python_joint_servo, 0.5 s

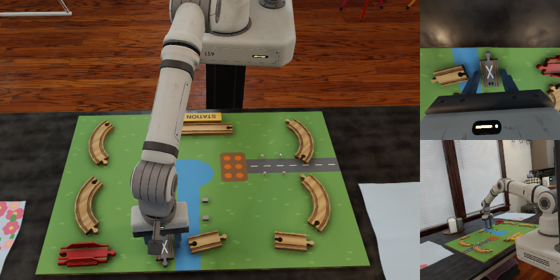R joints 7 70 51 0 60 162, 780 -90 27, -1 -1 -100, 20 -98 0, 49. Torso joints 509. Camera 1204 45 828, -68 -6 -74, -8 100 0
arm.servo_j([0.123, 1.214, 0.884, -0.008, 1.049, 2.826])
arm.gripper.move(0.049)
torso.move(0.509)

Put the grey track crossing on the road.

arm.servo_j([0.123, 1.216, 0.885, -0.008, 1.045, 2.826])
arm.gripper.move(0.028)
